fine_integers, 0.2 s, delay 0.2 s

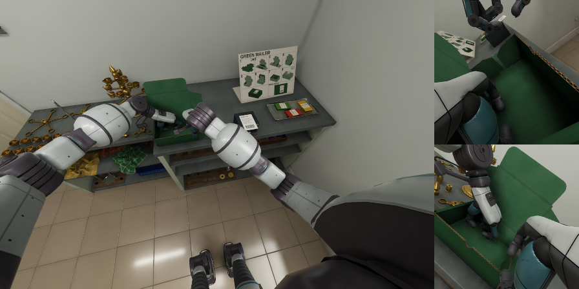R 649 -9 109, 11 2 -99, 98 16 11, 15, tips 24 33 134, 26 83 135, 8 54 92. L 776 115 -1, 11 -1 -99, -4 100 -2, 16, tips 23 -33 130, 26 -84 131, 9 -54 92. Base. Camera 141 -17 694, 54 -13 -83, -24 -97 0
64869,-886,10882,19880,23336,1283,1527,2433,3290,13365,2575,8348,13539,842,5367,9234,77567,11454,-127,-547,30330,-217,1580,2336,-3282,13013,2605,-8363,13131,872,-5441,9160,0,0,0

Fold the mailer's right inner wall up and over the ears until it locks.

67457,-6844,10466,16648,25844,1623,1519,2439,3300,13365,2576,8331,13532,844,5386,9244,77477,11782,-1802,-557,30317,-129,2179,2437,-2879,13320,2506,-8696,13530,875,-5445,9087,15,-2,0
